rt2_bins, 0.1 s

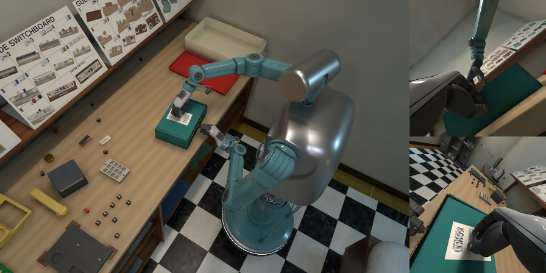R 590 31 902, 0 2 -100, 27 96 2, 16, tips 16 31 125, 21 61 125, 4 61 125. L 472 21 848, 90 -5 -43, -43 -6 -90, 5, tips 15 -33 125, 15 -61 126, 6 -44 74. Base. Camera 101 821 2017, 23 -54 -81, -86 -50 8

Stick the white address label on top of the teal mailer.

0 138 126 127 128 128 128 217 128 128 128 128 128 128 128 128 128 128 128 128 128 128 128 238 128 128 128 128 128 128 128 128 128 128 128 128
